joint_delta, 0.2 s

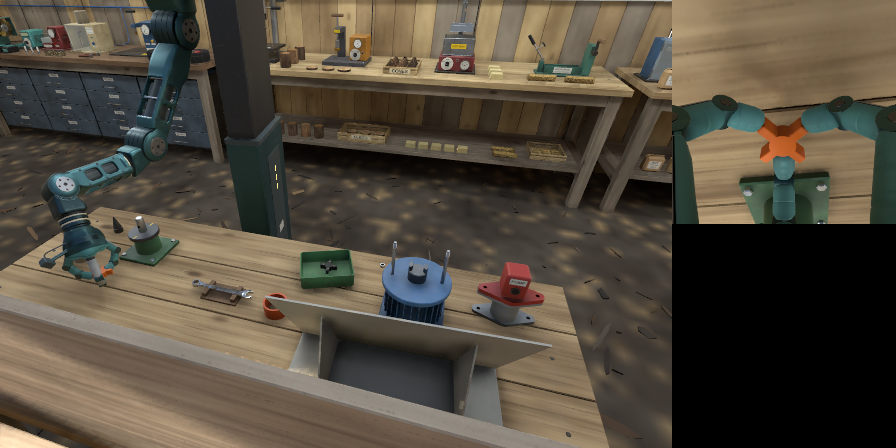R joints -75 31 63 36 -75 115, 152 504 33, 0 0 -100, 73 -69 0, 33, tips 0 -26 136, 21 12 136, -21 12 136. Torso joints 699. Base. Camera -580 1119 692, 14 -81 -56, -99 -17 -1

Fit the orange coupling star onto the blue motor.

R500500512498489508485t500507496i490494494m510494494 B500500500
